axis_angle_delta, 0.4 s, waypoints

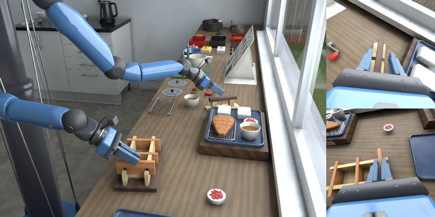R 460 389 108, 33 73 -60, 91 -41 0, 11. L 60 910 105, 11 79 -60, 99 -14 0, 46. Base. Camera 1259 224 682, -85 28 -44, 33 94 -3

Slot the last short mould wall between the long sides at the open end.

right position: 0.0 0.0 -0.9; rotation: -0.06 -0.95 0.30 0.1; gripper: 0.7
left rotation: 0.38 0.92 -0.12 0.1
base: 0.0 0.0 0.0
